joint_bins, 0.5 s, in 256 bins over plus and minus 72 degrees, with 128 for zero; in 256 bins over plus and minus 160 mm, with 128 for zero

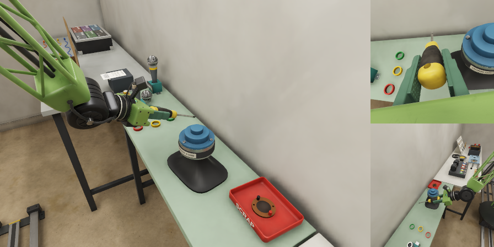R joints -7 41 107 52 -37 152, 1019 10 163, 79 -37 -48, -43 -90 0, 32. Torso joints 578. Base. Camera 504 -286 530, 75 33 -57, 39 -92 -2

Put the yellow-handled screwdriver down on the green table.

115 152 112 150 79 131 0 128 128 128 128
